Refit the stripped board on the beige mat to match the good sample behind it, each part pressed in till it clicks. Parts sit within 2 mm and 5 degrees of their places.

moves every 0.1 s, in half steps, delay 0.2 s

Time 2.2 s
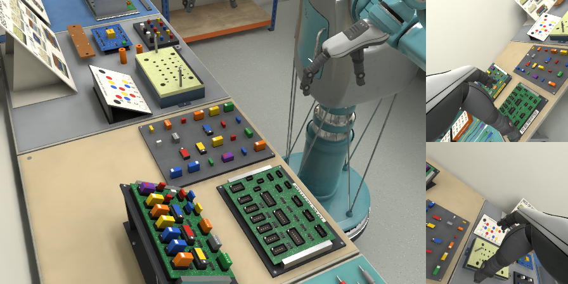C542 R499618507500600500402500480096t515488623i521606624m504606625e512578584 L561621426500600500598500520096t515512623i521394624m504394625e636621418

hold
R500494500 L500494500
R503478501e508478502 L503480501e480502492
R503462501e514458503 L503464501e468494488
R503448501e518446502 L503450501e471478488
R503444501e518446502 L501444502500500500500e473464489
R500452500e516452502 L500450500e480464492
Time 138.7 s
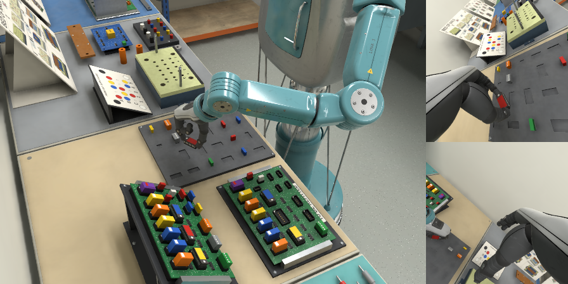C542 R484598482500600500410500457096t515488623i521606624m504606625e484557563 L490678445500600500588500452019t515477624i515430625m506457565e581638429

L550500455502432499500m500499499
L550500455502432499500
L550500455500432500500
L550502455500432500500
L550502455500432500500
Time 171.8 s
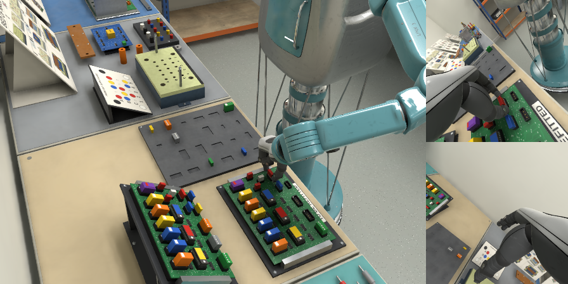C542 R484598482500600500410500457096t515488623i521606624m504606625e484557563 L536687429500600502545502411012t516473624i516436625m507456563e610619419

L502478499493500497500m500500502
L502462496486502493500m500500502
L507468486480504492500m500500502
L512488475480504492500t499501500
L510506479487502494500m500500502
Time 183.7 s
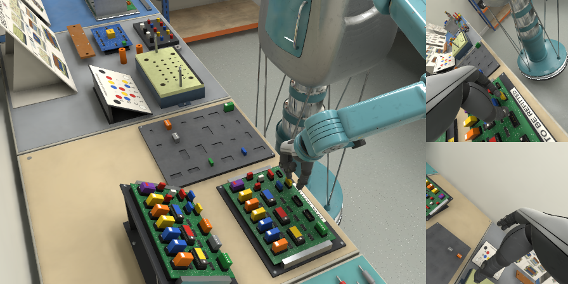C542 R484598482500600500410500457096t515488623i521606624m504606625e484557563 L549683418506599487543486411015t515474624i515433625m506456572e617607417

L503538493i499497501
L503540491506502501500
L507542488519502507500i498492503
L508542487521500510500i498490504
L508540487510498505500i498488505
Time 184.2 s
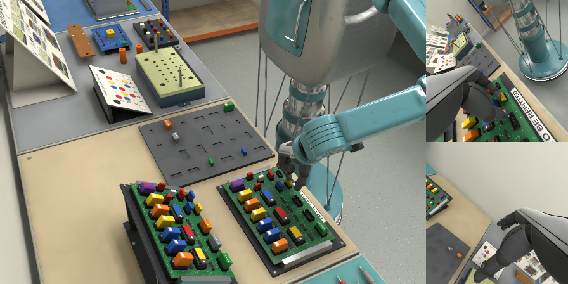C542 R484598483500600500410500457096t515488623i521606624m504606625e484557563 L548684419503600493542492410011t515474624i516439622m507456574e616610418

L506538491i498486505
Li498486504
Li497485504
L503522498i497483503
L499492503i497482503
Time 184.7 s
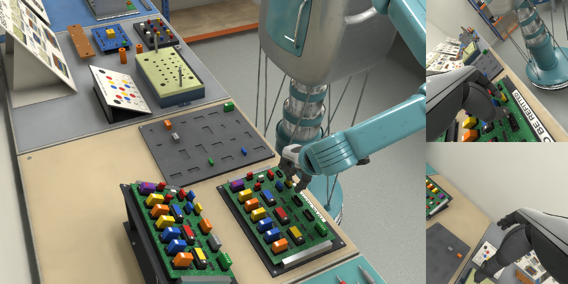C542 R484598483500600500410500457096t515488623i521606624m504606625e484557563 L548684419498600503543503410012t515474624i516438624m506456574e616611418

L482474524i497483502
L458470553i499493500
L444480575i501507499
L438494581i501511498
L437500579i501509498
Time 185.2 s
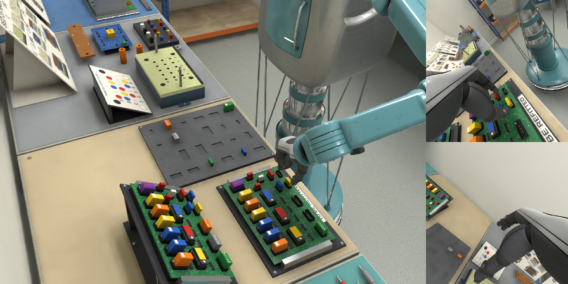C542 R484598483500600500410500457096t515488623i521606624m504606625e484557563 L543680426500600501543501410021t515474624i513421627m507456574e615612417

L438500581500500500500i501505499
L440502580
L442508576
L454520561
L472534537e470528513
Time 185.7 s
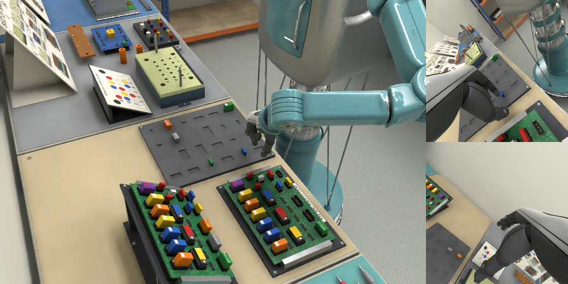C542 R484598482500600500410500457096t515488623i521606624m504606625e484557563 L527680447500600500543500410015t515474624i515431625m507456574e603625420

L489534517500500500500
L496518505
hold
hold
hold
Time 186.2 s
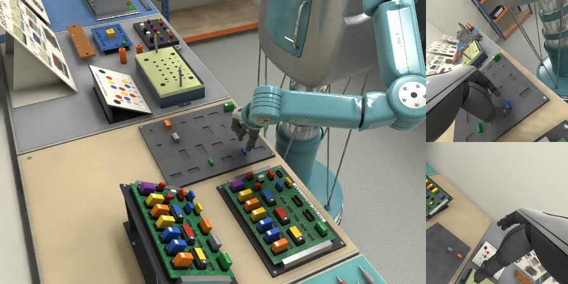C542 R484598482500600500410500457096t515488623i521606624m504606625e484557563 L522686454500600500543500410015t515474624i515432625m507456574e599630422

L501514497
L499528498
L500532500
L500526500
L500514500
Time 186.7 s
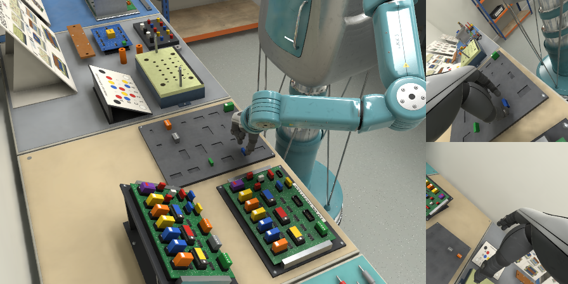C542 R484598482500600500410500457096t515488623i521606624m504606625e484557563 L522690454500600500543500410015t515474624i515432625m507456574e599631423

hold
L500500500
hold
Lt500499500i500502500
Lt500496500i500504500
Li500504500
Lt500496500i500504500
Lt500496500i500504500
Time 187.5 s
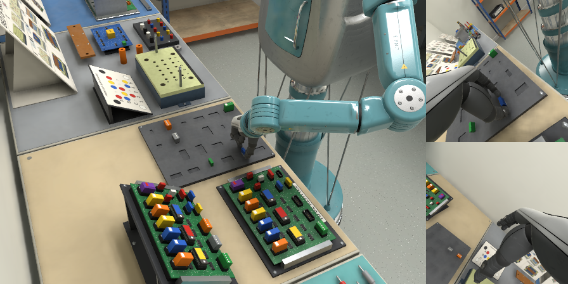C542 R484598482500600500410500457096t515488623i521606624m504606625e484557563 L522692454500600500543500410012t515472624i515434625m507456574e598632424

Lt500498500
Lt501494498i501507498m500500498
Lt501489497i502511497m500500497
L500498500t501488496i502511496m500500497
L500484500i501511497m500500497
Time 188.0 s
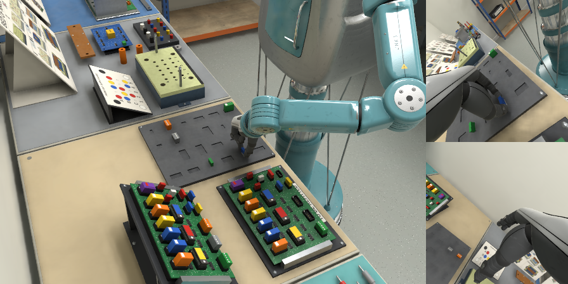C542 R484598482500600500410500457096t515488623i521606624m504606625e484557563 L522692454500600500543500410006t515469624i516438625m507456573e598632424

L502466499m500500497
L507446493t501489497m500500497
L517434482501498502500i502512496m500500497
L534446461
L555470442503498501500m500500497
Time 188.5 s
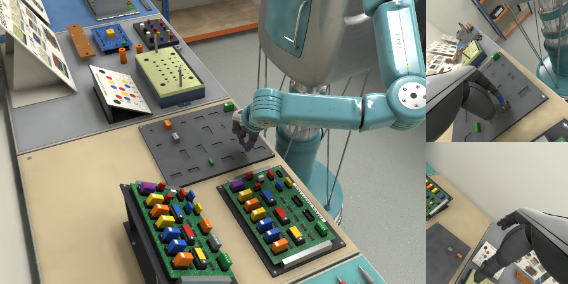C542 R483598482500600500410500457096t515488623i521606624m504606625e484557563 L523683453500600500543500410005t515467623i515439625m507456569e601627421

L566488433504498499500
L567498430m500500497
L559514437503498501500
L550528448
L530536469500498500500m500499498
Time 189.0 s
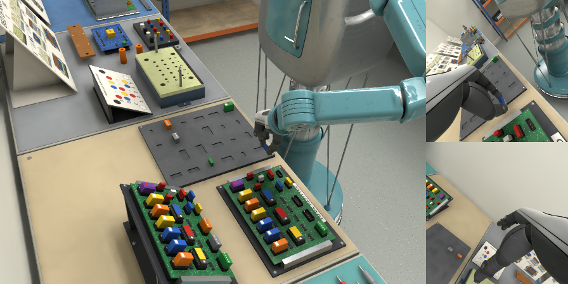C542 R484598482500600500410500457096t515488623i521606624m504606625e484557563 L537677437499600502545503411005t515468624i516439625m507456565e615612418

L511536488
L502524499
L500510500
L500502500500500500500
hold
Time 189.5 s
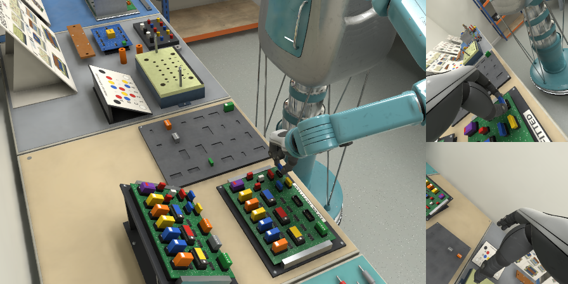C542 R483598482500600500410500457096t515488623i521606624m504606625e484557563 L543685431498600503546503411006t515468624i516439625m507455562e616613418

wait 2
L498504501499500498500
L498506501
L500508500
L500508500
L500508500
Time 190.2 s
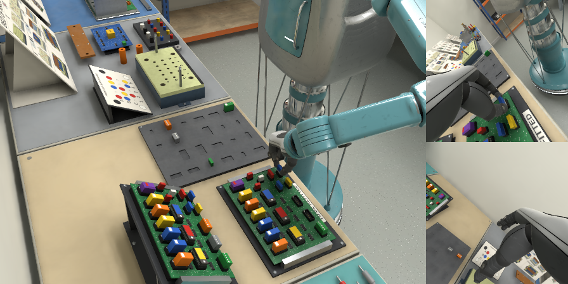C542 R484598482500600500410500457096t515488623i521606624m504606625e484557563 L542686432499600503546503411006t515468624i516439625m507455562e616614418

hold
L500502500
hold
hold
Lt500494499i501505499
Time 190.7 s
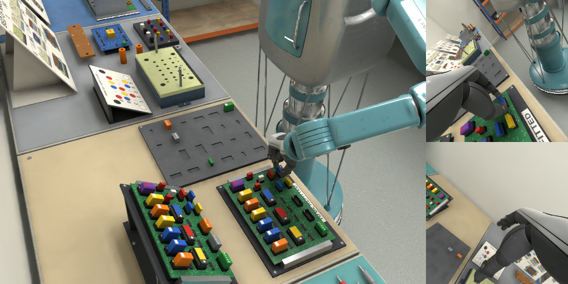C542 R484598482500600500410500457096t515488623i521606624m504606625e484557563 L542687432499600503546503411006t515468624i516439625m507455562e616615419

Lt500499500i500500501
Lt500501500i500499500
Lt500502500i500499500
Lt500502500i500498499
Lt500503500i500497500
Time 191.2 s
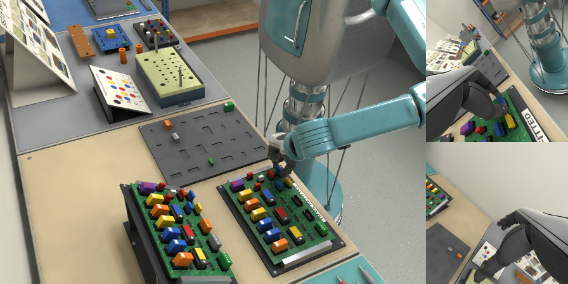C542 R484598482500600500410500457096t515488623i521606624m504606625e484557563 L542687432499600503546503411009t515470624i516437625m507455562e616615419

hold
Li500497500m500501504
Lm500501505
Lt501502500m500501505
L500488500496500498500
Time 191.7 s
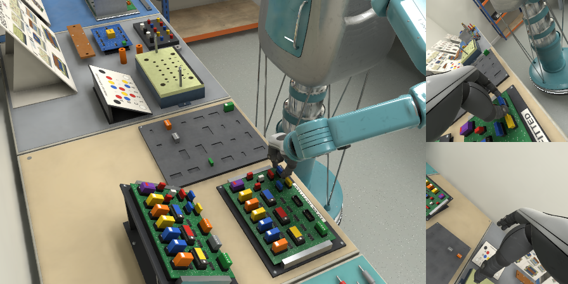C542 R484598482500600500410500457096t515488623i521606624m504606625e484557563 L542687432499600503546503411012t515472624i516434625m507456565e616615419

L500468500490502495500
L505464492483504492500t500501500m500500502
L512478478479506490500m500501503
L514498477483506492500i500499500m500501504
L507510486491502497500
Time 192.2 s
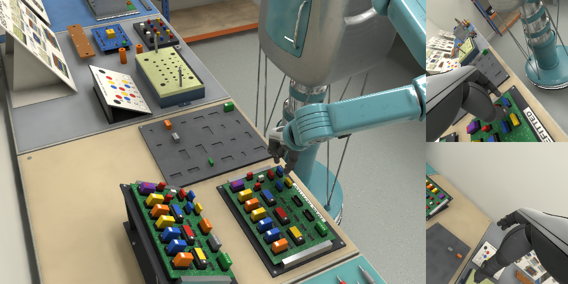C542 R484598482500600500410500457096t515488623i521606624m504606625e484557563 L544682429504600492544491411014t516474624i516433625m507457569e616610417

L502516496m499500502
L500522500m499500502
L501528497m500499502
L503538493i499497501
L503540491502500499500i498495502m500499501
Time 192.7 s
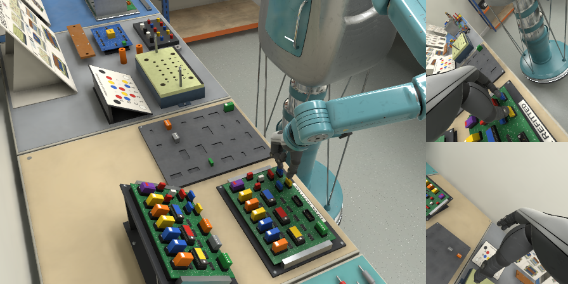C542 R484598483500600500410500457096t515488623i521606624m504606625e484557563 L544683428505599488543487411012t516474624i516436624m506457573e616611417

L505538490506500501500i498492503
L506538487507500503500i497490504
Li497487505
R498502494 L498504497500500500500t499502501i496484505
L498504497t499503501i496482505
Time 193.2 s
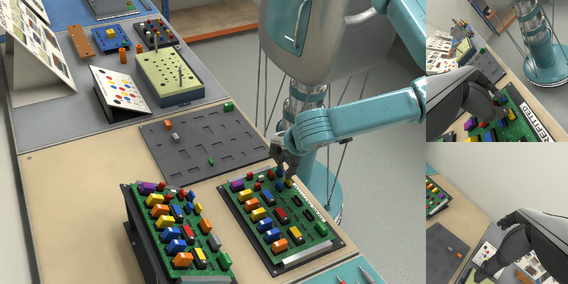C542 R484598483500600500410500457096t515488623i521606624m504606625e484557563 L544684429502600495543494410010t516473624i516439623m506457574e616612418

Li497483503
Li497485501
Li498485501
hold
L498508501i498485501
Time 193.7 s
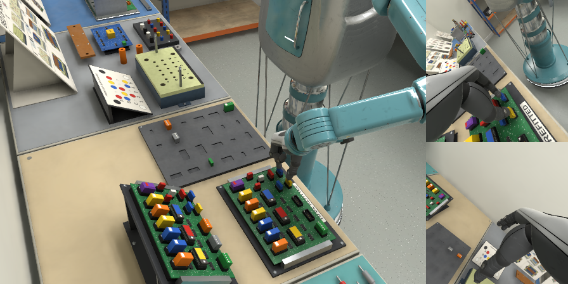C542 R484598483500600500410500457096t515488623i521606624m504606625e484557563 L544683428502600495543494410016t515476625i515433626m506456574e616612418

hold
L501506502i498486500
L501504502
Li499497499
L487492509t500501500i501508499
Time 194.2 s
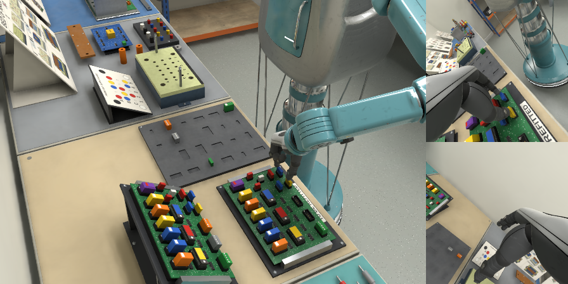C542 R483598482500600500410500457096t515488623i521606624m504606625e484557563 L544684428503600494543494410024t515476625i513419627m506456574e616611418

L463478524i501510499
L439474542i501507499
L421486554
L412496562503500501500
L409500562
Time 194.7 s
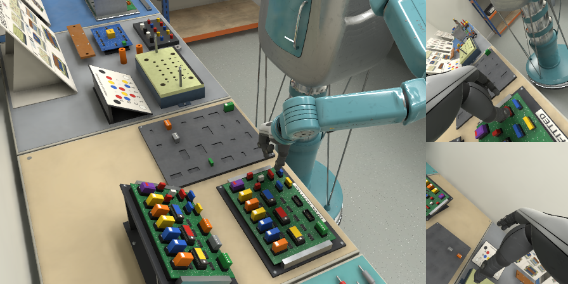C542 R484598482500600500410500457096t515488623i521606624m504606625e484557563 L533680436503600494543494410020t515477625i515428625m506456574e608620419

L409500562503500501500
L410500564
L410500564502500503500
L410500564
L409500562501500502500
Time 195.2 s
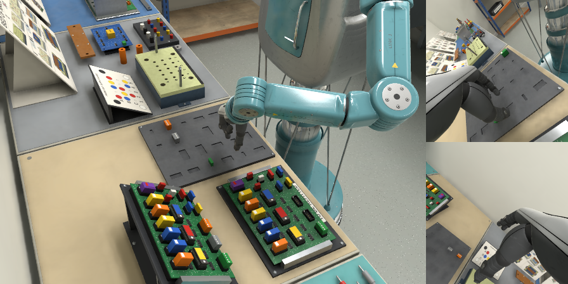C542 R484598482500600500410500457096t515488623i521606624m504606625e484557563 L509680453502600497543496410020t515477625i515428625m506456574e585633425

L409500562501500502500
L410500564
L410500564502500503500
L412502562
L412506560503500501500
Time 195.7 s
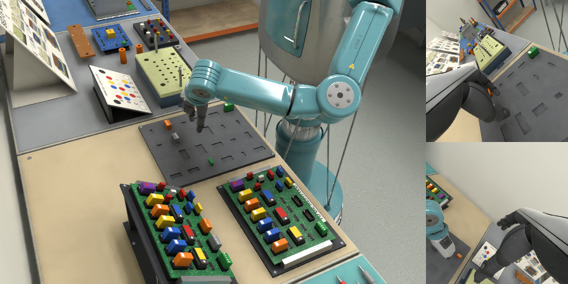C542 R484598482500600500410500457096t515488623i521606624m504606625e484557563 L485680470501600498543498410020t515477625i515428625m506456574e561637437

L429516549
L456534531501500502500
L480536513
L495520503
hold
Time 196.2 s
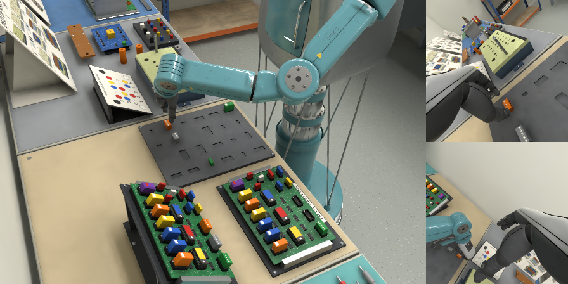C542 R484598482500600500410500457096t515488623i521606624m504606625e484557563 L470685480501600500542499409020t515477625i515428625m506456574e547636449

hold
L500514500
L499526498501498502500
L500528500
L500522500
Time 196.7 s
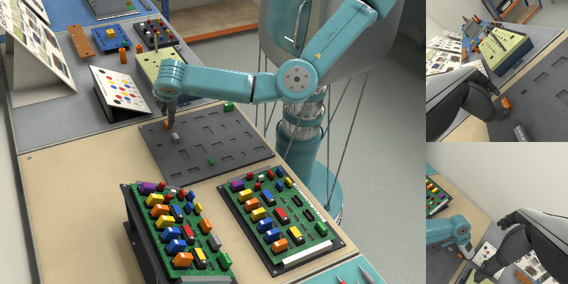C542 R484598482500600500410500457096t515488623i521606624m504606625e484557563 L470689480500600500543500410020t515477625i515428625m506456574e547637450

L500514500
hold
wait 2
Lt500495499i500504500
hold
Lt500495500i500504500
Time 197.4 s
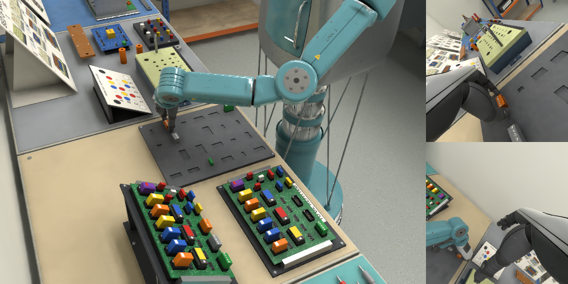C542 R484598482500600500410500457096t515488623i521606624m504606625e484557563 L470692480500600500543500410020t515477625i515428625m506456574e547638451

Lt500497500i500505500
Lt500500501i500502500
Lt501497499i501505499
Lt501491498i501509498m500500497
Lt501487496i502512496
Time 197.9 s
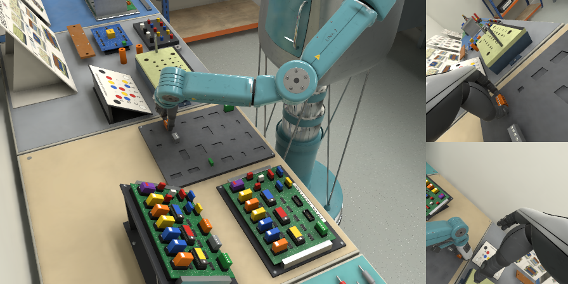C542 R484598482500600500410500457096t515488623i521606624m504606625e484557563 L470692480500600500543500410013t515473625i515433625m506456574e547638451

L500490500m500500497
L500470500t501488497i502512497m500500497
L507448493m500500497
L521432481m500500497e520482458
L545440463m500500497
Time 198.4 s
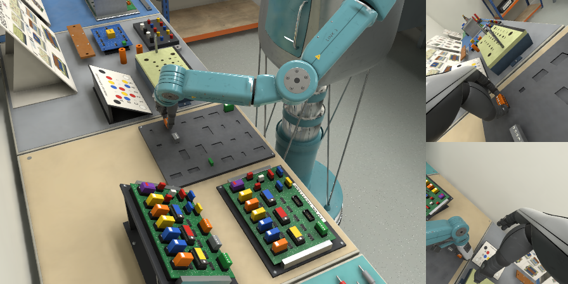C542 R484598482500600500410500457096t515488623i521606624m504606625e484557563 L470689480500600500543500410010t515470624i516435625m506456570e547637450

L566466445
L579488431m500500497
L583498429
L583500429502498499500m500500497
L583502429
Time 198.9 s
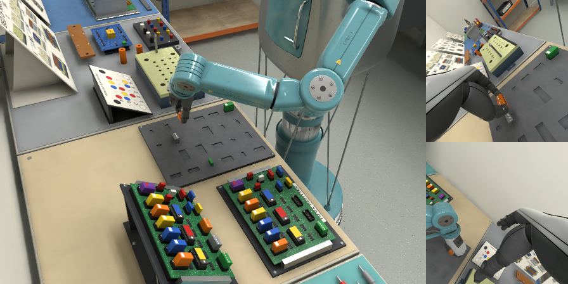C542 R484598482500600500410500457096t515488623i521606624m504606625e484557563 L485677467500600500544500410010t515471624i516435625m506456566e564635434

L583502429
L583500429m500499499
L583500429
L583500429
L583502429502500499500
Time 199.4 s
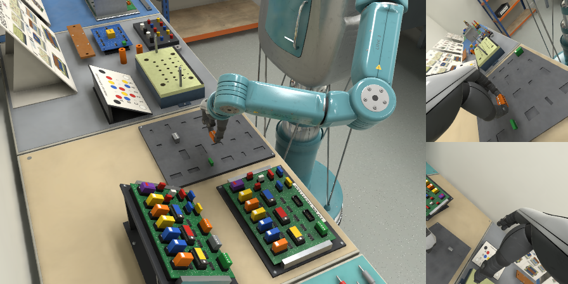C542 R484598482500600500410500457096t515488623i521606624m504606625e484557563 L506677448499600500544501410010t515471624i516435625m506456563e587632424

L583500429
L583500429500498500500
L583500429
L583502429
L583502429502500499500
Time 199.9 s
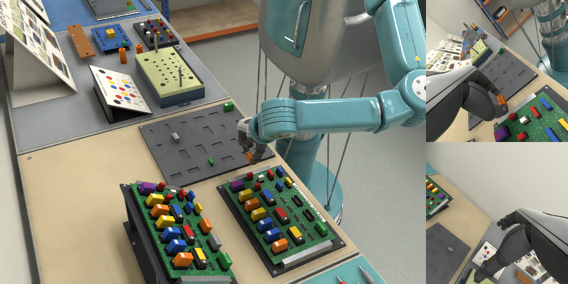C542 R484598482500600500410500457096t515488623i521606624m504606625e484557563 L528677430499600501545501411010t515471624i516435625m506455563e607621419

L580506433e543446493
L575516436
L556528451
L530540476
L508536495
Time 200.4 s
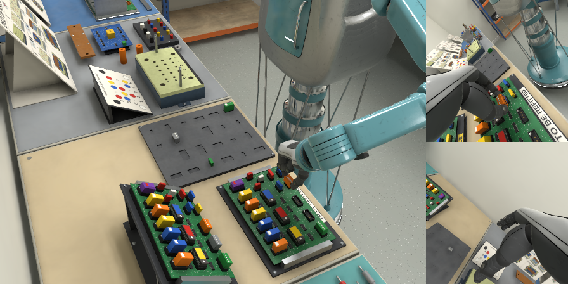C542 R484598482500600500410500457096t515488623i521606624m504606625e484557563 L547679413499600502545502411010t515471624i516435625m506455563e616611418

L500520500
R500500500
hold
hold
L500500500497498499500
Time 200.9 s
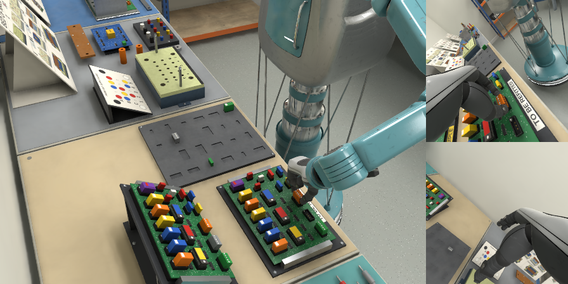C542 R484598482500600500410500457096t515488623i521606624m504606625e484557563 L551685410499600502545502411010t515471624i516435625m506455563e616614418

L498502501496498498500
L498504501
L498506501
L500508500
L500508500
hold
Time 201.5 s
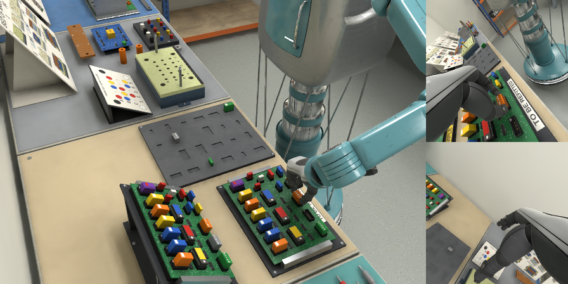C542 R483598482500600500410500457096t515488623i521606624m504606625e484557563 L551686410500600500546500411010t515471624i516435625m506455563e616614418

hold
Lt501494499i500506499
Lt500499500i500501500
Lt500501500i500499500
Lt500501500i500498500
Lt500502500i500498500
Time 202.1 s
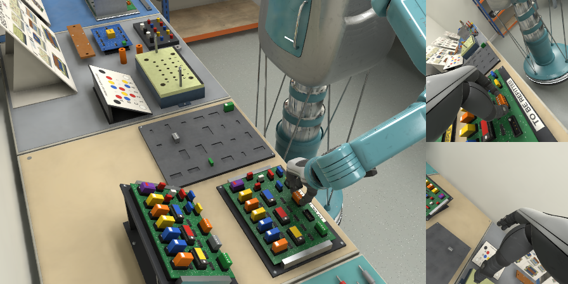C542 R484598482500600500410500457096t515488623i521606624m504606625e484557563 L551687410500600500546500411012t515472624i516434625m506455563e616614419

Lt500503500i500497500
hold
Lt500503500m500501503
Li500499500m500501506
Lm500500507
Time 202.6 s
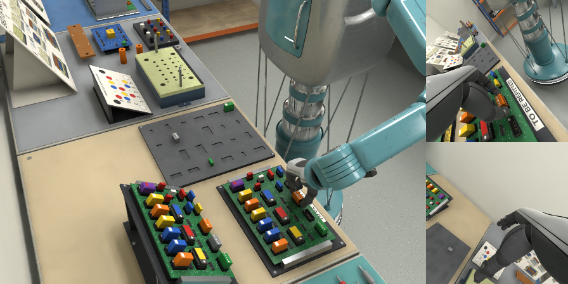C542 R484598482500600500410500457096t515488623i521606624m504606625e484557563 L551687410500600500546500411017t515475624i515431625m506456563e616614419

L499488498497500499500i500499500m500500506
L501464497491502497500m500500502
L505460490486504493500m500500502
L514478477482506490500m500500502
L513498472486504493500
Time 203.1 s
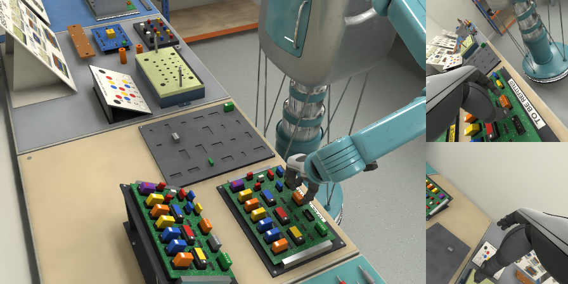C542 R484598482500600500410500457096t515488623i521606624m504606625e484557563 L551682409503600494545493411018t515476624i516430625m506456570e617610417

L508510483m500500502
L502518496m500500502
L500522500
L501530497
L503538493i499497501
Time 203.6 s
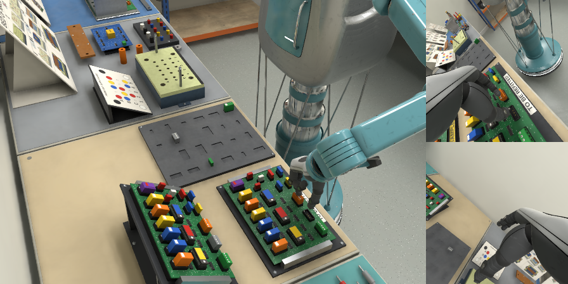C542 R484598483500600500410500457096t515488623i521606624m504606625e484557563 L553682405505599488543487411017t515476624i516432625m507456574e617610417

L505542492503500501500i498494502
L505542490509500503500i498493502
L505540490509500503500i497491503
L498504494t500501500i497489504
Li497487504
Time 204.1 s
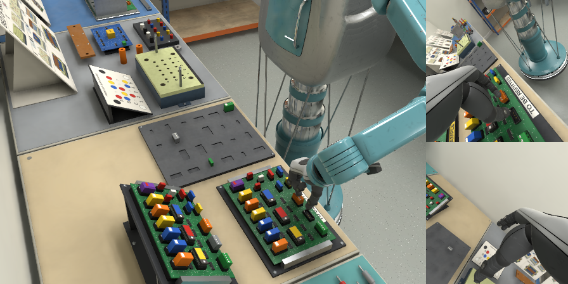C542 R484598483500600500410500457096t515488623i521606624m504606625e484557563 L552684406501600496543496410015t515476624i516436623m507456574e615613418

L496508498494500499500i498488502
L498510501
hold
R498502497 Li498490501
L500508500
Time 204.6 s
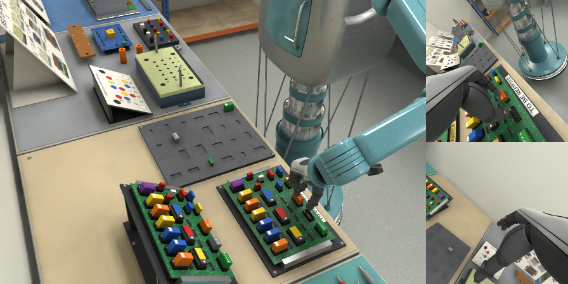C542 R484598482500600500410500457096t515488623i521606624m504606625e484557563 L552683405502600495542494410019t515477624i515431626m507456574e615612418

L500506500
L500506500
L500504500i499490500
L500502500
hold
L486494512i500496500
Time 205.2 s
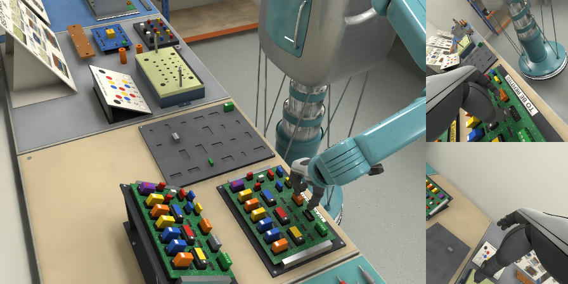C542 R483598482500600500410500457096t515488623i521606624m504606625e484557563 L553683405502600494543494410021t515477624i514426626m507456574e616612418

L463482531i500499500
L440480547501500502500i501505500
L426488558503500501500i501508499
L420498564
L417500566
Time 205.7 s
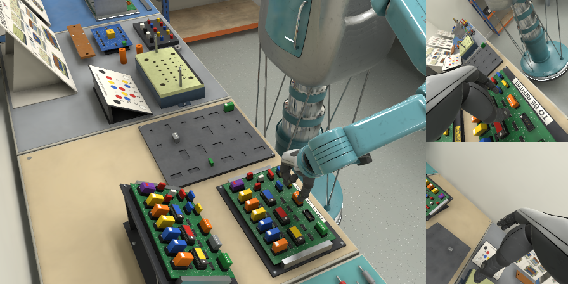C542 R483598482500600500410500457096t515488623i521606624m504606625e484557563 L544680412502600495543494410023t515478624i515424626m507456574e611616418

L417500566503500501500
L416500565
L417500564502498503500
L418500565
L418500565501500502500
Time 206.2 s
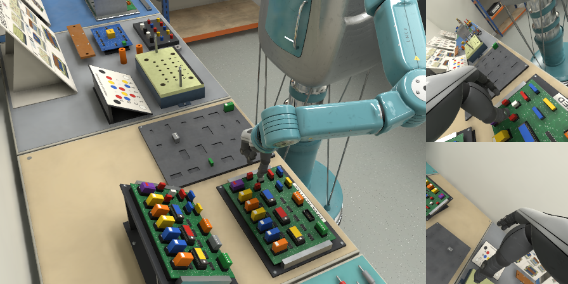C542 R483598482500600500410500457096t515488623i521606624m504606625e484557563 L522680430502600496543496410020t515478624i515428625m507456574e595628421

L418500565503500501500
L418500565
L418500565501500502500
L418500565502500503500
L417500564
